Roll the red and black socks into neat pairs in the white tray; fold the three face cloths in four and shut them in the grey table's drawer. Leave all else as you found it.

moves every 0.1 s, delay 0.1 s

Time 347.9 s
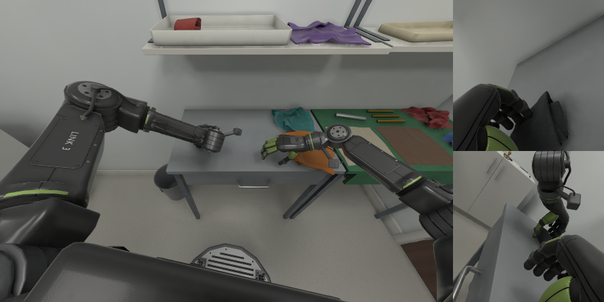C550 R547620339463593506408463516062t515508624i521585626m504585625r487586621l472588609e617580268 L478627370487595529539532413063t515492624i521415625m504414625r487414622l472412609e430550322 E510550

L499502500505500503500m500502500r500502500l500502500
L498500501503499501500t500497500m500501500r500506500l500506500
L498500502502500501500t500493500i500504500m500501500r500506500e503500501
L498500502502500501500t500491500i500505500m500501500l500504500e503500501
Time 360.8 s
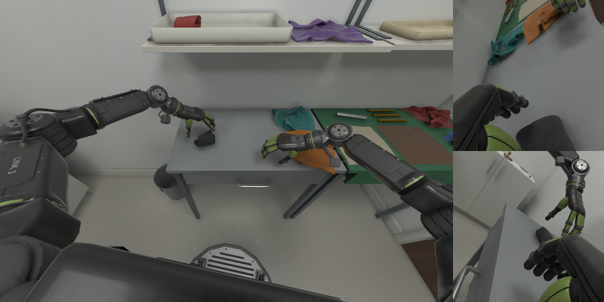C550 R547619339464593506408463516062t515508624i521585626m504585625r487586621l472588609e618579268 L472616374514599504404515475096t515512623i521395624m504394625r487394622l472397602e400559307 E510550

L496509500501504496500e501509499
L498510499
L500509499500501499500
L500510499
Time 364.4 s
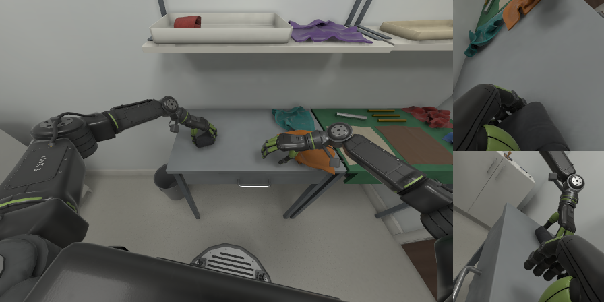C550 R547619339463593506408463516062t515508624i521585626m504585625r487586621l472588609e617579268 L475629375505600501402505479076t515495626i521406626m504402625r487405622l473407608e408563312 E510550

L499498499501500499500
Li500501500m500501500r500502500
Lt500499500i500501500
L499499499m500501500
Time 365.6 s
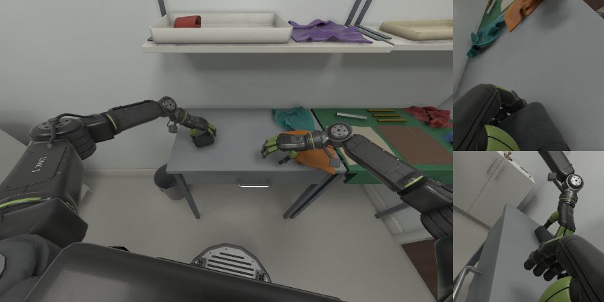C550 R547619339463593506408463516062t515508624i521585626m504585625r487586621l472588609e617579268 L474629375507600502403507479067t515491625i521410626m504406625r488410622l473410609e407564311 E510550

Lt500498499i500502499m500502500r500502500l499500500
Lt500498499i500503499m500503500r500503500l499500500
Lt500497500i500503500m500503500r500503500l500502500
L500499499500500501500t500495500i500505500m500505500r500506500l500505500
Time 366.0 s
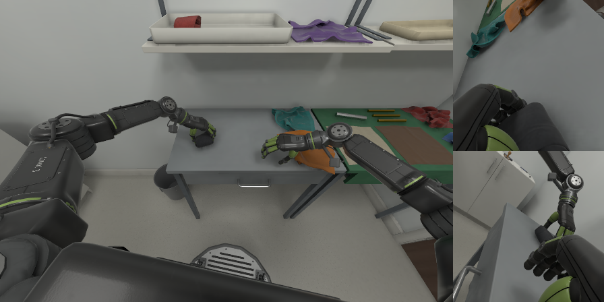C550 R547619339463593506408463516062t515508624i521585626m504585625r487586621l472588609e617579268 L474629375507600502403507479062t515488625i521413626m504409625r488413622l472411609e407564311 E510550

Lt500497500l500505500
Lt500499500i500502500m500503500r500504500l500502500
Lt500503500i500499500m500501500r500501500l500499500
Lt500506500i500497500m500499500r500497500l500496500
L500498499500500501500t500512500i500492500m500495500r500491500l500493499
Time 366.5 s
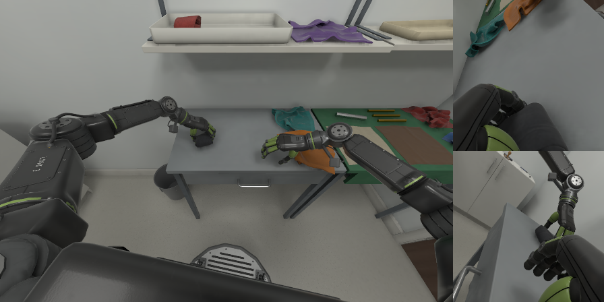C550 R547619339463593506408463516062t515508624i521585626m504585625r487586621l472588609e617579268 L474629375506600502403506479059t515488625i521415626m504413625r488417622l472414609e407563311 E510550

Lt500508500i500495500m500498500r500493500l501498500
L500498499t500509500i500493500m500494500r500491500l501495498
Lt500507500i500494500m500494500r500493500l500494497
L500497499500499501500i500494500m500494500r500494500
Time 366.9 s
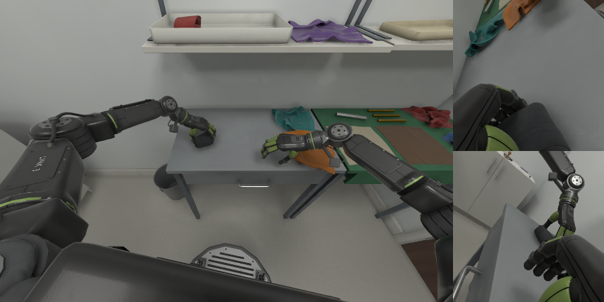C550 R547619339463593506408463516062t515508624i521585626m504585625r487586621l472588609e617579268 L474629375505600501402505479075t515498625i521408626m504408625r488407622l473409608e407563311 E510550

L500495499500499502500t500504500i500496500m500496500r500496500l500496499
L500491498500497502500l500499500e499490501
L501488498499495501500t500502500i500498500m500498500r500498500l500499500e497487499
L501485499499493501500l500498499
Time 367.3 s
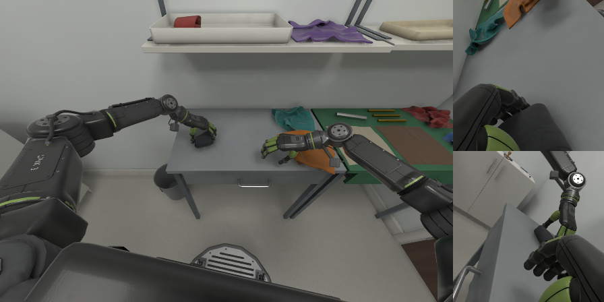C550 R547619339463593506408463516062t515508624i521585626m504585625r487586621l472588609e617579268 L474626375503600501403503475086t515504625i521402626m504403625r488402622l473403606e406559311 E510550

L501485498500492501500t500501500m500498500
L500485499500492501500m500499500r500499500
L500486499499491501500t500501500m500499500l499498499
L501485499500489501500
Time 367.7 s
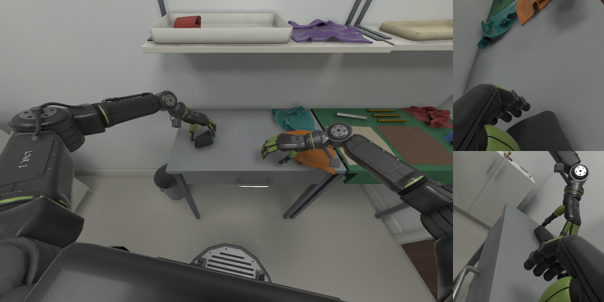C550 R547619339463593506408463516062t515508624i521585626m504585625r487586621l472588609e617579268 L474620375501600501407501464089t515505625i521401626m504401625r487401622l473403606e404554310 E510550

L501486498500487501500
L501488498500486500500
L501491497500485499500
L500494497500484499500
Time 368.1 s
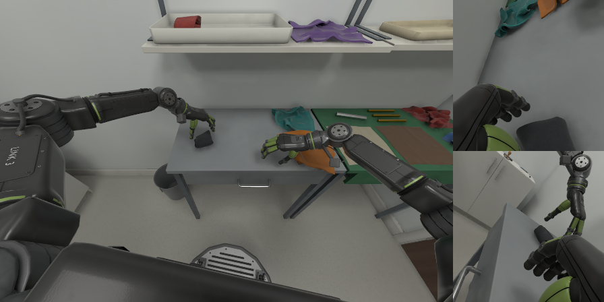C550 R547619339463593506408463516062t515508624i521585626m504585625r487586621l472588609e617579268 L474616374500600501416501447090t515506625i521401626m504401625r487401622l472403606e402549309 E510550

L500495497501484499500e498487498
L501495497502485498500e499485498
L501495497502485498500e499489498
L501497497501484498500e500493499
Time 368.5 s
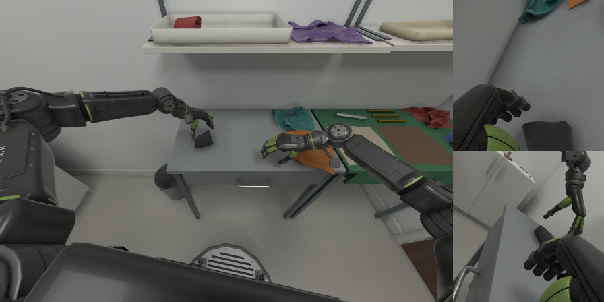C550 R547619339463593506408463516062t515508624i521585626m504585625r487586621l472588609e617579268 L475613373502600503432504427090t515506625i521401626m504401625r487401622l472402606e401543308 E510550

L501497497502484498500l500498499
L501497497502485498500
L500497498503485498500
L500498498503484499500
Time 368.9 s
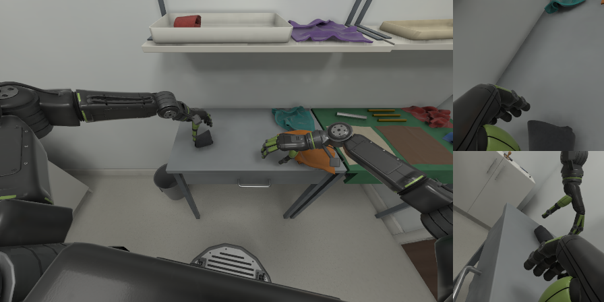C550 R547619339463593506408463516062t515508624i521585626m504585625r487586621l472588609e617579268 L475612373504600506448507415090t515506625i521401626m504401625r487401622l472402606e400543307 E510550

L501498497503484499500
L502498497503485498500
L501498497503486498500
L500499497502490499500
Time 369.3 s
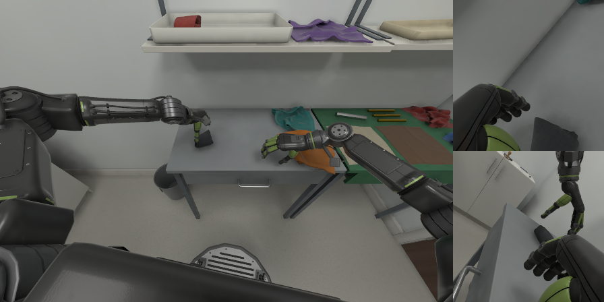C550 R547619339463593506408463516062t515508624i521585626m504585625r487586621l472588609e617579268 L475612372504599512470513406090t515506625i521401626m504401625r487401622l472402606e401545308 E510550

L501499499501496500500
hold
hold
L499499500500494500500t500501500i500499500r500499500l500498499
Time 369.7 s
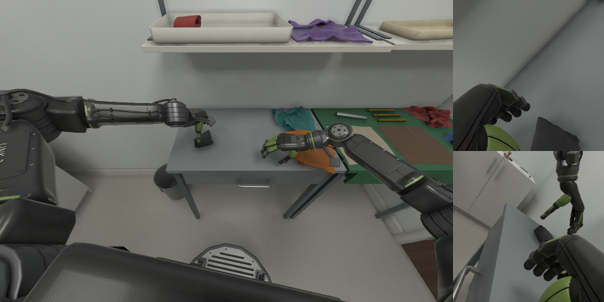C550 R547619339463593506408463516062t515508624i521585626m504585625r487586621l472588609e617579268 L476612372503599514475514404090t515506625i521401626m504401625r487401622l472402606e401546308 E510550

L500499501500487500500i500498500m500498500r500498500
L501500501500484500500e515499510
L501501502500484500500t500502500i500499500m500498500r500498500l500498499
L500500502500484500500
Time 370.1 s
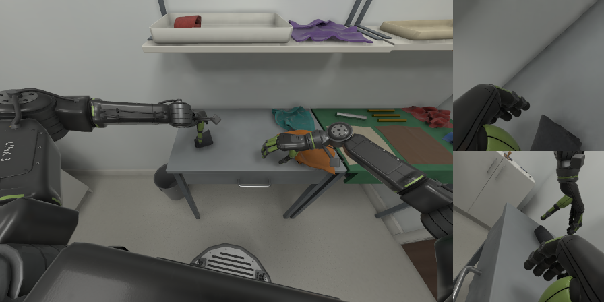C550 R547619339463593506408463516062t515508624i521585626m504585625r487586621l472588609e617579268 L476613373501599514493514401093t515506625i521399626m504399625r487399622l473400605e406546312 E510550

L500502502499484500500i500499500m500499500l500498499
L500502502499484500500
L500502501500484501500t500501500i500499500m500498500r500498499
L500502502500484500500
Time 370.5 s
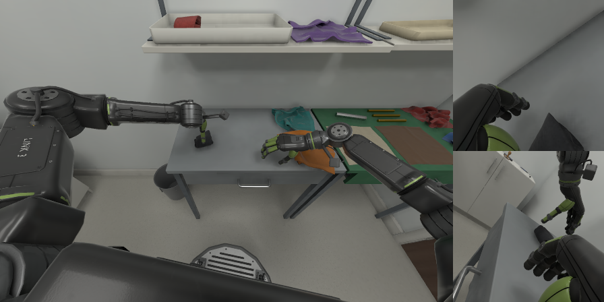C550 R547619339463593506408463516062t515508624i521585626m504585625r487586621l472588609e617579268 L475614374498599513517513402094t515508624i521399626m504398626r487398622l472398604e413548315 E510550

L501504502500484500500i500498500l500499499
L500507502499486500500t500501500e519502508
L500510501499490500500e514505506
L499512500499494500500e510507504
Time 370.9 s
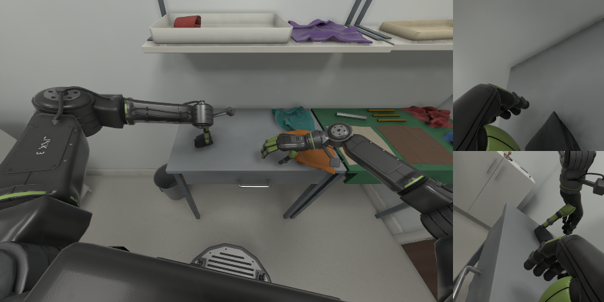C550 R547619339463593506408463516062t515508624i521585626m504585625r487586621l472588609e617579268 L476616375495599511538512408096t515510624i521398625m504397626r487396621l473400605e419549318 E510550

L500514500
L499516499
L499515499
L499515499
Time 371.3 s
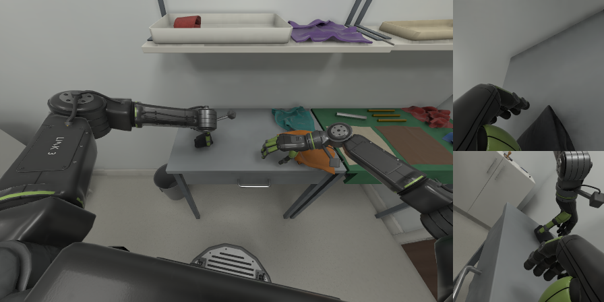C550 R547619339463593506408463516062t515508624i521585626m504585625r487586621l472588609e617579268 L475623375495599510541511410096t515510624i521398626m504397626r487396621l473401605e421553319 E510550

L500514499499500499500
L500508499
hold
hold
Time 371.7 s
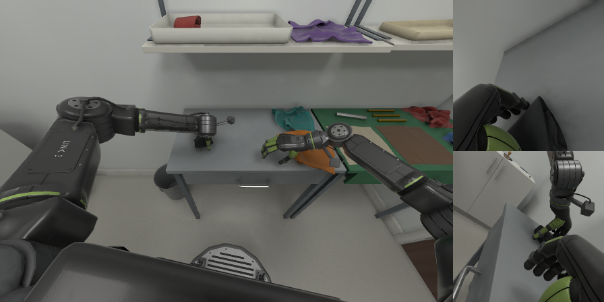C550 R547619339463593506408463516062t515508624i521585626m504585625r487586621l472588609e617579268 L476628375496599509542510410096t515510624i521398626m504397626r487396621l473401605e421556319 E510550

hold
hold
L499498500
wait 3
Lt500496501i500499500r500502500l499498499
L499499499501500501500t500492502i500501500m500501500r500505500l499500500
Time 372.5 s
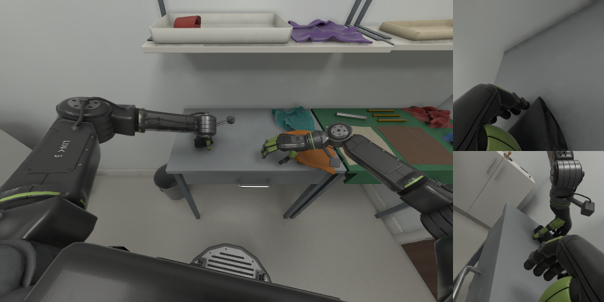C550 R547619339463593506408463516062t515508624i521585626m504585625r487586621l472588609e617579268 L475628376496599509542510410096t515509624i521398626m504397626r487396621l473401605e421555319 E510550

Lt500496501i500503500m500504500
L500499499501500500500t500497500i500504500r500505500l499501501
L500499499501500500500i500504500m500504500
L500499498i500504500m500504500r500504500l500502501
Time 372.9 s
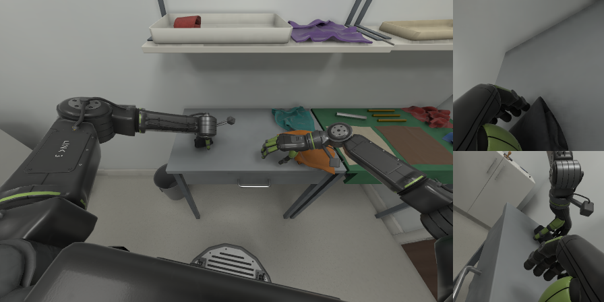C550 R547619339463593506408463516062t515508624i521585626m504585625r487586621l472588609e617579268 L475628376495599511542512410087t515504625i521403626m504401625r487402621l472403606e421555319 E510550

L500499498501500500500i500503500m500505500l500502501
Lt500499499i500504500m500505500r500504501l500503501
L500500499501500501500t500497500m500505500l500502501
L500499499502500501500t500496500i500503500m500505500r500505500l500503501
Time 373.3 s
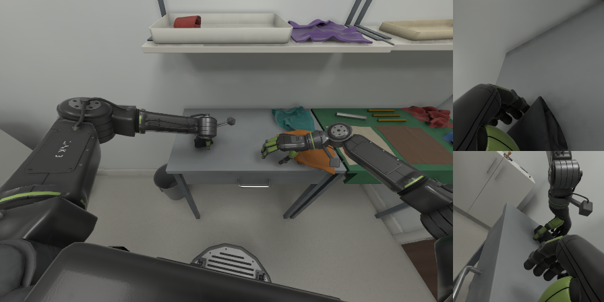C550 R547619339463593506408463516062t515508624i521585626m504585625r487586621l472588609e617579268 L475628375494599512541513410080t515502625i521407626m504407625r487407622l472406607e422556319 E510550

L500499499t500496500i500503500
Li500503500m500505500r500504500l500504502
L499499499501500501500t500497500i500503500r500503500
Lt500497500i500504500m500505500r500504500l500505501
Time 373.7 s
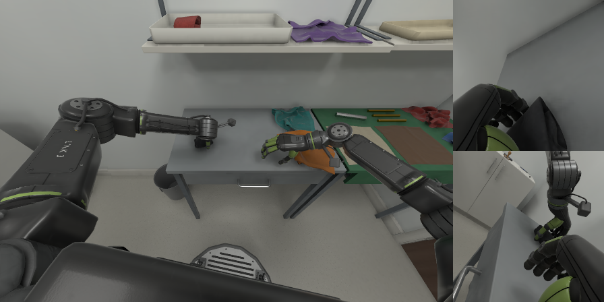C550 R547619339463593506408463516062t515508624i521585626m504585625r487586621l472588609e617579268 L475628375493599514541515410071t515498625i521411626m504412625r487411622l472410609e422556319 E510550

L500499498501500500500t500497500m500503500
L500499498502500500500t500497500i500504500m500504500r500504500l500502500
Lt500497500i500504500l500499499
L500499499501500501500t500492500i500504500m500504500r500505500
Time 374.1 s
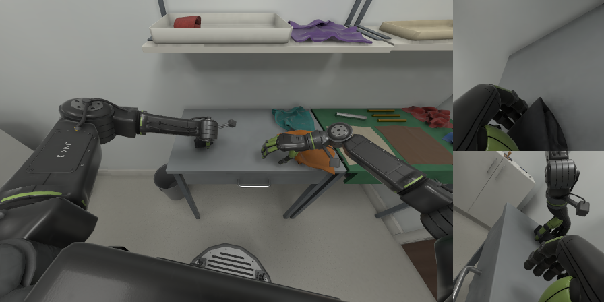C550 R547619339463593506408463516062t515508624i521585626m504585625r487586621l472588609e617579268 L475628375493599516541517411064t515494625i521415626m504416626r488416621l473417611e422556319 E510550

L500500499502500501500t500496500i500504500l499497498
L500500499502500501500t500496500i500504500m500505500r500505500l499502498
L500500498502500501500t500496500i500504500l499492498
L500500499502500501500i500505500m500505500r500504500
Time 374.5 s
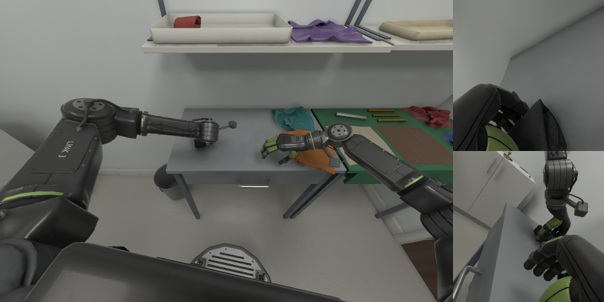C550 R547619339463593506408463516062t515508624i521585626m504585625r487586621l472588609e617579268 L476628375492598518541520411054t515490625i521420626m504421626r488421621l473417610e422556319 E510550

L499500499503500501500t500496500
L499500499503500501500t500496500i500505500m500504500r500504500
L499500498503500502500t500495500
L499500498503500502500i500505500m500504500r500505500e503500501
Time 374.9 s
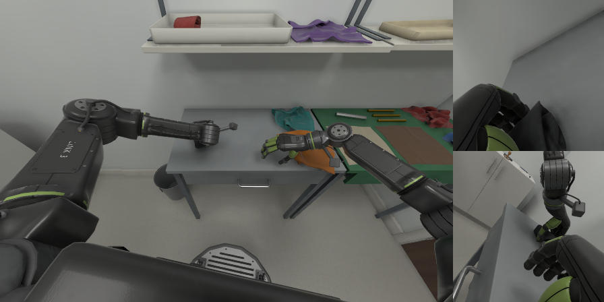C550 R547619340463593506408463516062t515508624i521585626m504585625r487586621l472588609e617579268 L476628375490597522540524412045t515486625i521425626m504426626r488425621l472409609e423557320 E510550

L499500498504500502500t500495500e503500501
L499500499505500502500t500495500i500505500m500505500r500505500
L500501499505500502500t500495500
L500501498505500502500t500495500i500505500m500505500r500504500
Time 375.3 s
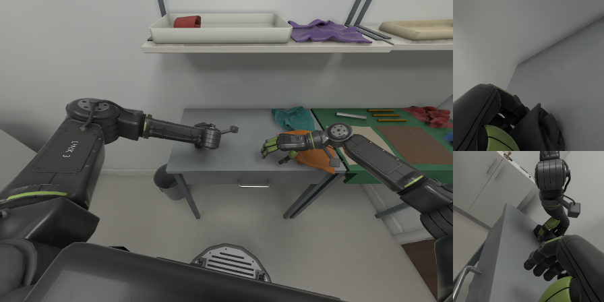C550 R547619340463593506408463516062t515508624i521585626m504585625r487586621l472588609e617579268 L476628375487595528540531413035t515480625i521430626m504430626r488430621l472410609e424557320 E510550

L500501498506500503500t500496500
L499501498506500503500t500495500
L499501499504500502500t500495500
Lt500498499i500504499m500502499r500508500
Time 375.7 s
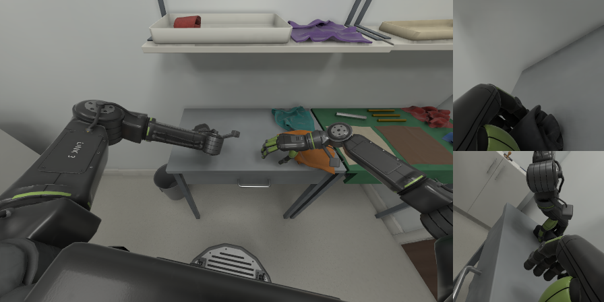C550 R547619340463593506408463516062t515508624i521585626m504585625r487586621l472588609e617579268 L476628375484592535538538416026t515474625i521433626m504433626r488433621l472410609e426558320 E510550

Lt500494499i500507499m500504499
Lt500494498r500507500
Lt500494499i500505499
Lm500502500r500503500
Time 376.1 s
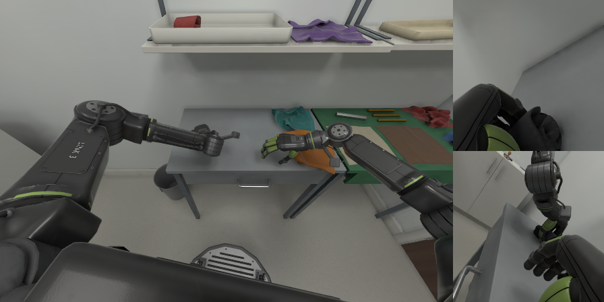C550 R547619339463593506408463516062t515508624i521585626m504585625r487586621l472588609e617579268 L476628375484592535538538416018t515471623i521439625m504437625r488440622l472410609e426559320 E510550

Lt500499500i500502499
L500497498t500501500i500501500m500501500
L501494496500502500500
L502491495500503500500t500501500
L502488494500504500500e495491499
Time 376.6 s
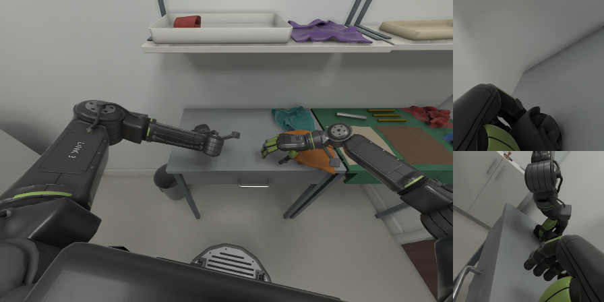C550 R547619339463593506408463516062t515508624i521585626m504585625r487586621l472588609e617579268 L476627374484592535537538415020t515472624i521439625m504437625r488442622l472410609e425557320 E510550

L502486493500505500500i500501500e494489499
L503485492500505500500t500500501i500499500e494488499
L503485491500505500500
L503483491500506500500r500501500
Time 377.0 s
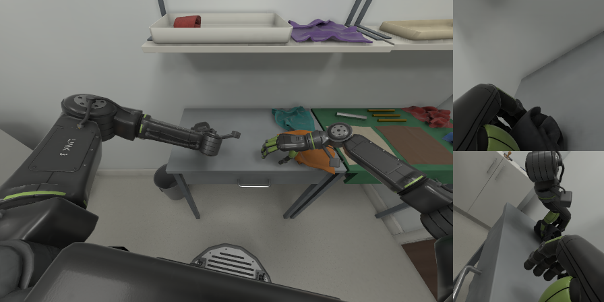C550 R547619339463593506408463516062t515508624i521585626m504585625r487586621l472588609e617579268 L478620371487592536531538413021t515474624i521438625m504437625r488442622l472410609e422552319 E510550

L503484491500506500500i500501500
L504484491500506500500i500502500r500502500
L503485492500505500500
L503486492500505500500m500501500
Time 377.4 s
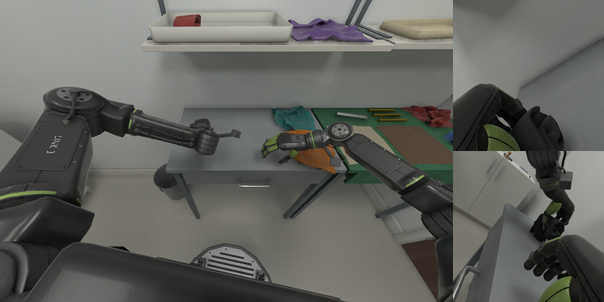C550 R547618339463593506408463516062t515508624i521585626m504585625r487586621l472588609e617579268 L479614368490592537523538411021t515474625i521438625m504437625r488443622l472410609e419548318 E510550

L503487493500504499500
L502488494500504499500t500498499
L501492495500503500500
L500496497i500501500
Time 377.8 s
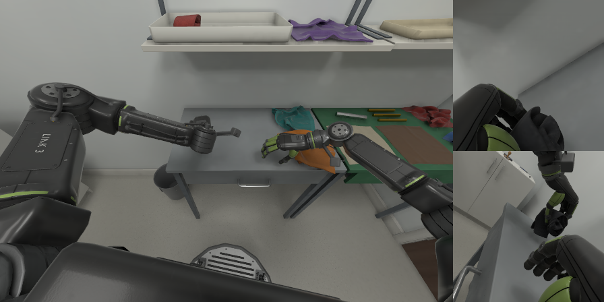C550 R547618339463593506408463516062t515508624i521585626m504585625r487586621l472588609e617579268 L480609365493592538517538409020t516473625i521439625m504438625r488444622l472410609e416546317 E510550

Le503495501
hold
hold
L500500499
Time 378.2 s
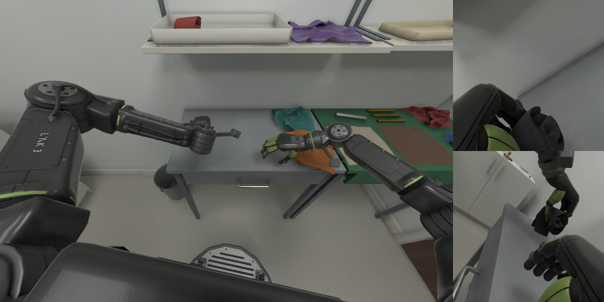C550 R547620340463593506408463516062t515508624i521585626m504585625r487586621l472588609e617579268 L481610365493592538517538409020t516473624i521439626m504438625r488444622l472410609e417546317 E510550

hold
hold
hold
hold
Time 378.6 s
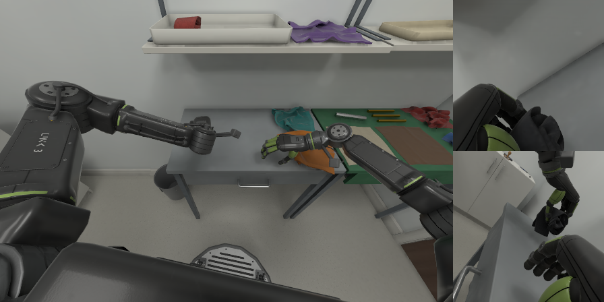C550 R547620339463593506408463516062t515508624i521585626m504585625r487586621l472588609e617579268 L481610365493592538517538409020t516473624i521439626m504438625r488444622l472410609e417546317 E510550

hold
R502492498500503500500 L500488494501503500500
R504484497500507500500t500501500l500499500 L500477490501506500500
R506478496500509500500 L500471488501506500500
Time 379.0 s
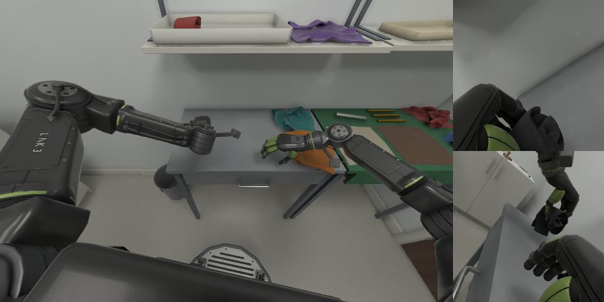C550 R547618339464593507409463519062t515508624i521585626m504585625r487586621l472588609e619578266 L481607363494592538514539409020t516473624i521439626m504438625r488444622l472410609e414544316 E510550

R506475495500510499500r500499500 L500472489500506500500
R507473495500511499500t500505500i500498500m500498500 L500472491500506500500
R508472495500512499500t499500500i500501500m501500500l500499500 L500471492501506500500e490485491
R509470495500513499500t500505500i500497500m500498500r500499500 L500472492501505500500e491483491
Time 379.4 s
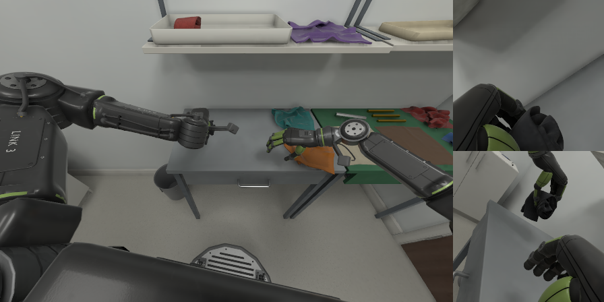C550 R551607338466593513413464533058t515511625i521584626m504584625r487585621l472587609e625572260 L481595360497592539506540408020t516473624i521439626m504438625r488444622l472410609e409538312 E510550

R509468494499514499500t500500499i500500499m501500500r500499500 L500472492501505500500
R509466494499514499500t500505500i500497500m500498500 L500471493500505500500
R509465495499515499500t500499500i500499500m500499500r500499500l500499500 L500471493500505500500
R510465495499515499500r500499500e507477489 L500471494501505500500
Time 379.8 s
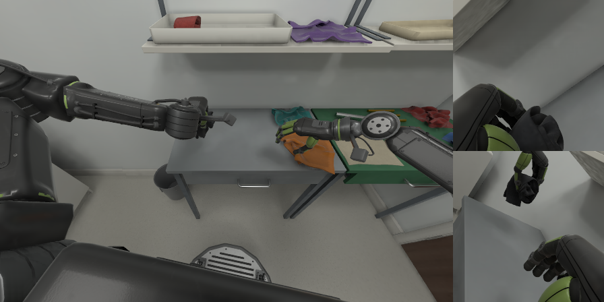C550 R555593336472594518421466551054t515513624i521583625m504583625r487584621l472586609e629563254 L481582357500592540499540408020t516473624i521439626m504438625r488444622l472410609e405532308 E510550

R510464495499515499500t500498500m500499500r500498500l500499500 L500471495501505500500
R510464494499515499500 L500471495501505500500e492487489
R510464494498515499500t500501500l500499500 L500471495501504500500e493488490
R510464494498516499500t500505500i500497500m500499500 L500471495500504499500e494489490
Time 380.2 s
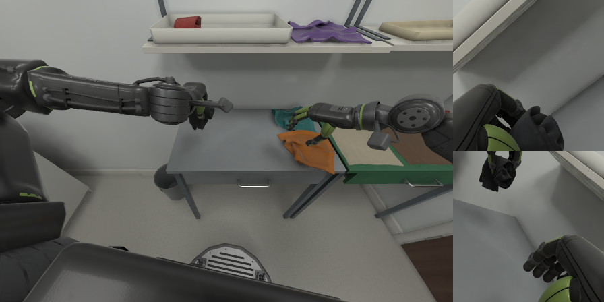C550 R560578335478595523434468568055t515512624i521582625m504582625r487582621l472584609e632554249 L482570355503591542492542409020t516473624i521439626m504438625r488444622l472410609e401526304 E510550

R509465495499516499500t500501500i500499500r500499500 L500471496500504499500e494489490
R508467495499515499500t500505500i500497500m500498500 L500470496501504500500
R509467495498514499500t500499500i500499500m500499500r500499500l500499500 L500471496501504500500
R508468495498513499500m500499500r500499500 L500471496501504500500
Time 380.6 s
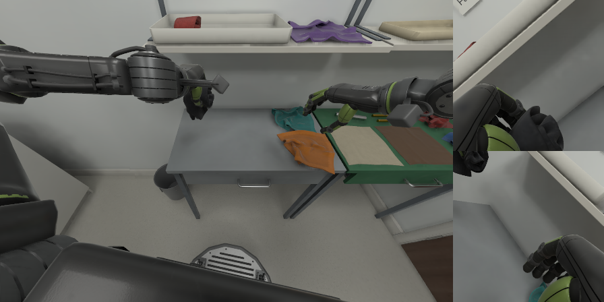C550 R565563333485596525451471582050t515516624i521580625m504581625r487581621l472584610e632548249 L482558353506591542487542410020t516473624i521439626m504438625r488444622l472410609e399522300 E510550

R508470496499512499500m500499500r500499500 L500471496501503500500
R507473496499511499500t500499500 L500470496501503500500
R506475496499511500500 L500470497501504499500
R505478496499509500500 L499471497501504499500e497491491
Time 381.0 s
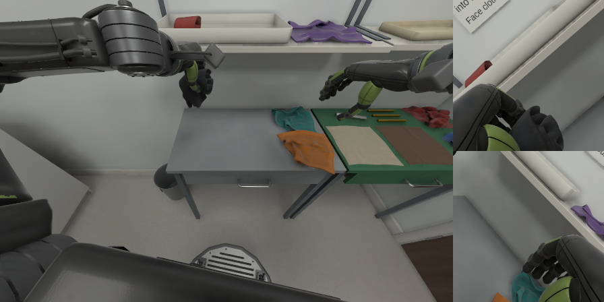C550 R569551332491596525466473590051t515514624i521579625m504580625r487581621l472583610e631543251 L483545352508590543482543412020t516473624i521439626m504438625r488444622l472410609e398519297 E510550

R504482497499507500500 L499473497501503500500
R503489498500504499500 L500483497500502500500
R501496499500502499500 L500493499
hold
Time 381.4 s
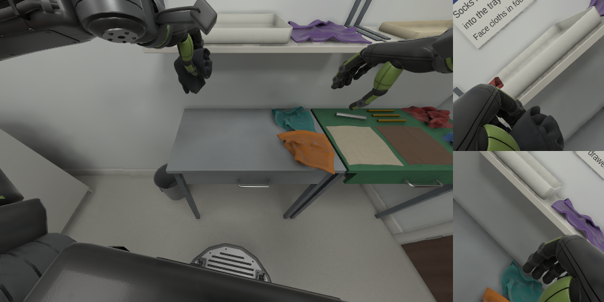C550 R571545331493597525475474593051t515514624i521579625m504580625r487581621l472583610e631541252 L483537352510590542479544413020t516473624i521439626m504438625r488444622l472410609e397517295 E510550

hold
hold
hold
L499500498
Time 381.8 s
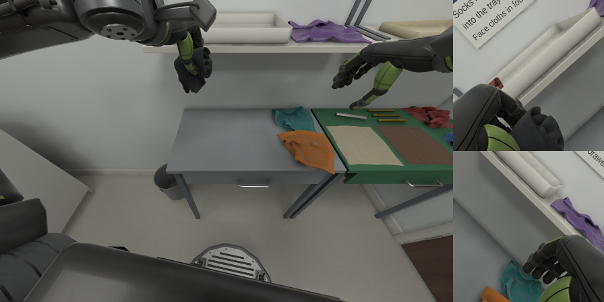C550 R570545331494597525475474593051t515514624i521579625m504580625r488581621l472583610e630541252 L483537352510590542479544413020t516473624i521439626m504438625r488444622l472410609e397517295 E510550

R499499498
hold
hold
hold
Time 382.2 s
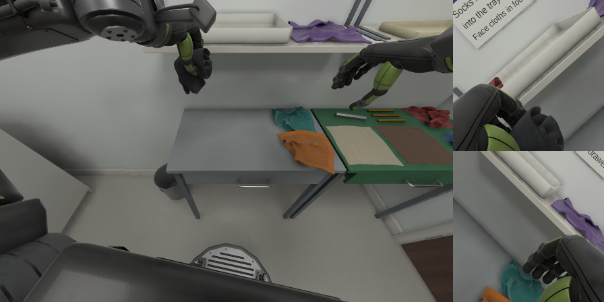C550 R570545331494597525475474593051t515514624i521579625m504580625r488581621l472583610e631541252 L483537352510590542479544413020t516473624i521439626m504438625r488444622l472410609e397517295 E510550

R500498499
R500495499e500495499 L499496498
R499489499e500489498 L499489499e500490500
R499482499e500482498 L500482499e501482500
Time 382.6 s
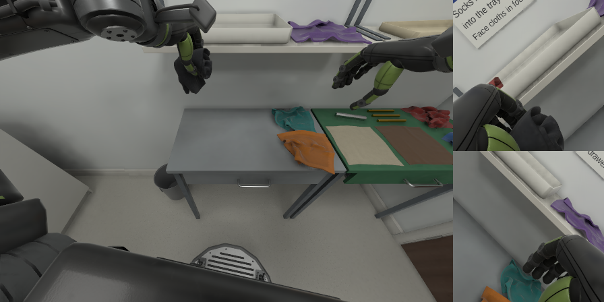C550 R570545331494597525475474593051t515514624i521579625m504580625r488581621l472583610e630540252 L483537351510590542479544413020t516473624i521439626m504438625r488444622l472410609e397516295 E510550

R499477499e500479500 L500477499e501478500
R500472499e499477501 L499472499e501477500
R499475499e500478501 L499474499e501478500
R499477499e500479500 L499476499e501478500
